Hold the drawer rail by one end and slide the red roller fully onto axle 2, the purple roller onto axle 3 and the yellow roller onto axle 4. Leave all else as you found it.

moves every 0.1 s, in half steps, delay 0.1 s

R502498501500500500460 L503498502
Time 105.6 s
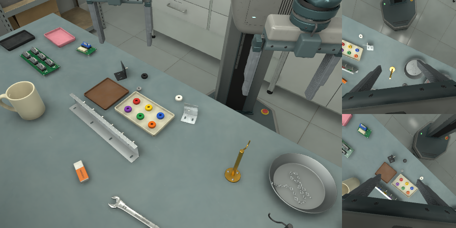C549 R471608416500600500599500489128e445536497 L562602356500600500599500489128e643549378

R498504492500494500460
R490516473500482500460
R483528455500470500460
R476536439500462500460 L502498501
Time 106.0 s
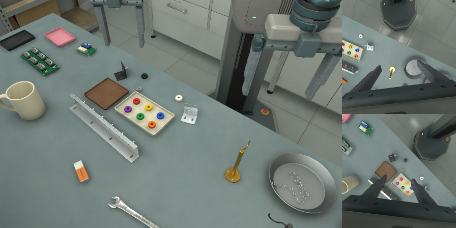C549 R470610413500600500600500494073e445536495 L562602356500600500599500489128e643549378

R473536433500458500483
R470534429497454501500
R470530429497454501500
R470528429497454501500
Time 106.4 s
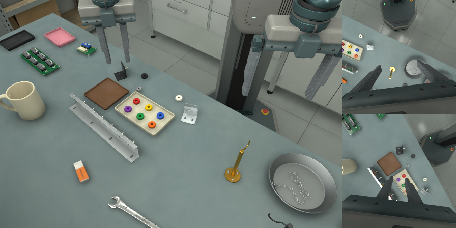C549 R465616402500600501598499518042e444538485 L562602356500600500599500489128e643549378

R471526427497454501500
R471526427497454501500
R471530427497454501500
R471536427499454502500
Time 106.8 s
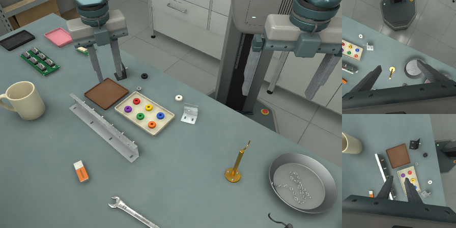C549 R460621390501600501590499543042e445539474 L562602356500600500599500489128e643549378

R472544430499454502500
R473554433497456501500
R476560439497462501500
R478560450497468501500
